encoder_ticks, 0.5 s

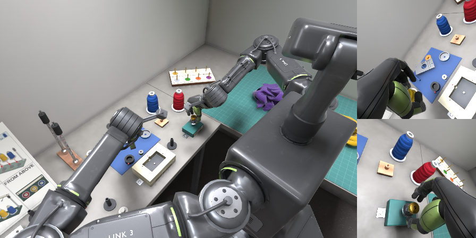R joints 94 37 -108 130 48 -91 115, 414 -125 86, 0 0 -100, 96 -30 0, 40, tips 15 19 124, 24 74 125, 7 75 125, -10 41 65, -22 39 57. L joints 98 65 -89 132 -112 71 -126, 418 196 190, 0 1 -100, -96 29 0, 12, tips 17 -28 106, 17 -66 107, 7 -43 74, -10 -40 66, -22 -40 59. Torso joints 367. Base. Camera -17 401 782, 49 -49 -73, -69 -72 2
3112,2464,821,3523,2591,1013,3355,40,15,19,124,24,74,125,7,75,125,-10,41,65,-22,39,57,3162,2792,1032,3552,775,2855,612,12,17,-28,106,17,-66,107,7,-43,74,-10,-40,66,-22,-40,59,367,0,0,2048

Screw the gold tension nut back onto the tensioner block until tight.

3195,2508,863,3557,2688,1004,3307,40,15,19,124,24,74,125,6,75,125,-10,40,66,-22,39,59,3164,2792,1034,3552,778,2857,612,12,17,-28,106,17,-67,107,7,-43,74,-10,-41,65,-21,-40,58,365,0,0,2048
